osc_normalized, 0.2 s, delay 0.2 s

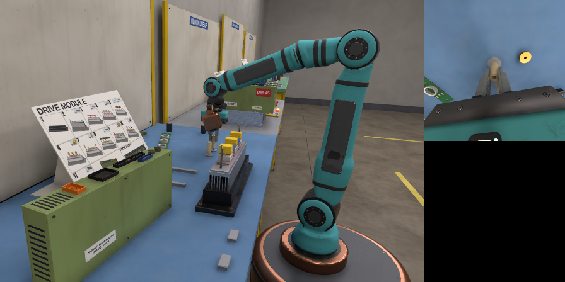R 512 -161 59, 0 0 -100, -100 8 0, 17. Camera 297 1130 433, 16 -95 -28, -98 -18 4

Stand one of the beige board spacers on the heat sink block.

[-0.108, 0.182, 0.186, 0.000, 0.000, 0.000, 0.99]
